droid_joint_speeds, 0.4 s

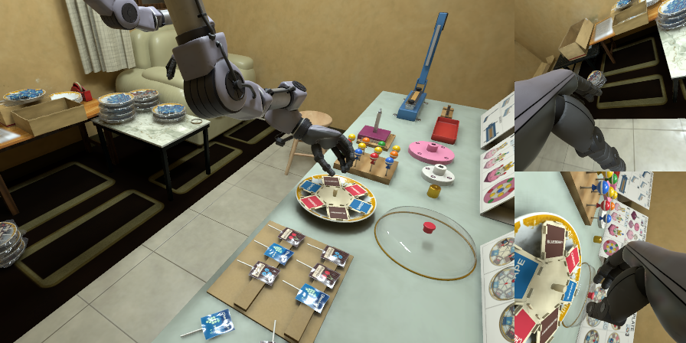R joints -6 22 84 138 72 -153, 340 -526 122, -41 -70 -59, 86 -51 1, 30, tips 15 24 124, 22 69 125, 5 69 125, -13 69 122, -33 70 109. L joints 39 -3 52 147 105 -62, 568 236 210, 8 -2 -100, 49 -87 6, 96, tips 15 12 123, 26 -105 124, 5 -106 125, -16 -106 122, -40 -102 103. Torso joints 670. Base. Camera -404 -703 572, 73 43 -54, 52 -85 3

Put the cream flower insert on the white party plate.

[0.09, -0.08, -0.33, -0.12, -0.16, 0.16, 0.69, 0.000, 0.000, 0.000, 0.000, 0.000, 0.000, 0.000, 0.000, 0.000, 0.000, 0.000, 0.000, 0.000, 0.000, 0.000, 0.00, 0.00, 0.00, 0.00, 0.00, 0.00, 0.00, 0.000, 0.000, 0.000, 0.000, 0.000, 0.000, 0.000, 0.000, 0.000, 0.000, 0.000, 0.000, 0.000, 0.000, 0.000, 0.000, 0.000, 0.000, 0.000]
